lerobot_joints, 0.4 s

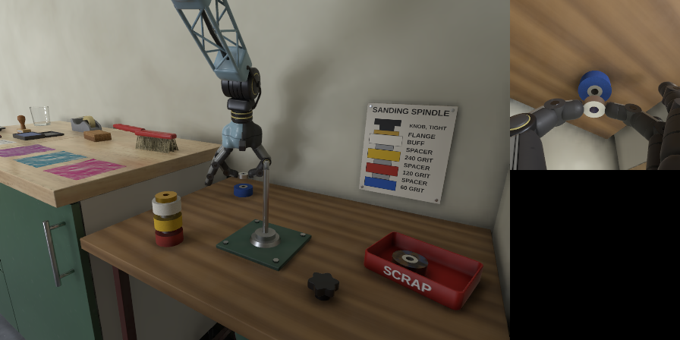R joints -4 68 22 61 -20 44 -111, 939 253 58, 14 14 -98, -70 71 0, 27, tips 0 -28 158, 30 100 173, 0 23 160, -30 100 174. Torso joints 531. Base. Camera 343 -402 335, 67 68 -28, 71 -70 0
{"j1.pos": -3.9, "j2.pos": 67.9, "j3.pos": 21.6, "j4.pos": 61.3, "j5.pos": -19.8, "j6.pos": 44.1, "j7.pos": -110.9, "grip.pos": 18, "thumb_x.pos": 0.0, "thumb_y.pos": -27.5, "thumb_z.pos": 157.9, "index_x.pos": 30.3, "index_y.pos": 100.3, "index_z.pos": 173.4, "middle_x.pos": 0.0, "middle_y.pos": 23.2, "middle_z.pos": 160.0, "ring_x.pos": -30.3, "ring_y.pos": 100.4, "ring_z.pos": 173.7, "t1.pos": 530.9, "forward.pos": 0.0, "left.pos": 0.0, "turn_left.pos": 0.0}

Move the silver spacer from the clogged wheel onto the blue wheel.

{"j1.pos": -4.0, "j2.pos": 69.2, "j3.pos": 21.4, "j4.pos": 61.1, "j5.pos": -20.0, "j6.pos": 42.9, "j7.pos": -110.9, "grip.pos": 8, "thumb_x.pos": 0.0, "thumb_y.pos": -24.4, "thumb_z.pos": 156.7, "index_x.pos": 30.3, "index_y.pos": 100.9, "index_z.pos": 173.4, "middle_x.pos": 0.0, "middle_y.pos": 18.9, "middle_z.pos": 158.7, "ring_x.pos": -30.3, "ring_y.pos": 100.0, "ring_z.pos": 173.9, "t1.pos": 531.0, "forward.pos": -0.1, "left.pos": 0.0, "turn_left.pos": 0.0}
